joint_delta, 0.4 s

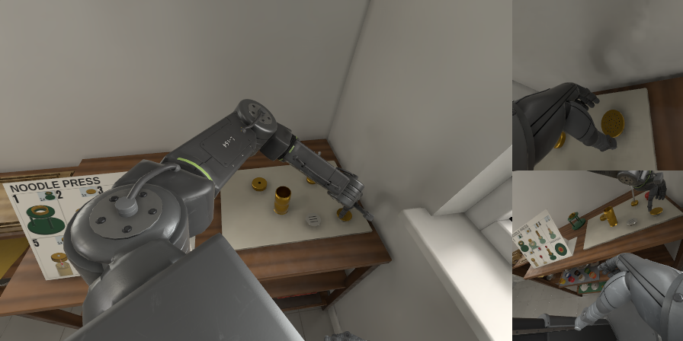R joints 7 47 -41 136 83 -67 40, 204 -29 1015, -79 44 -42, 60 70 -38, 81, tips 13 -10 103, 18 89 104, 3 89 105, -11 90 102, -24 88 86. L joints 78 35 -115 86 36 -48 90, 590 174 887, 0 0 -100, -99 -10 0, 66, tips 12 0 105, 18 -79 106, 3 -79 105, -10 -79 102, -23 -79 90. Torso joints 832. Base. Head 50 47. Camera 104 61 1501, 43 52 -73, 77 -64 0

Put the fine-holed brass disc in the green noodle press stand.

L457478504452467520515501t500500500i500500500m500499500r500500500l500499500 B500500500 E499500
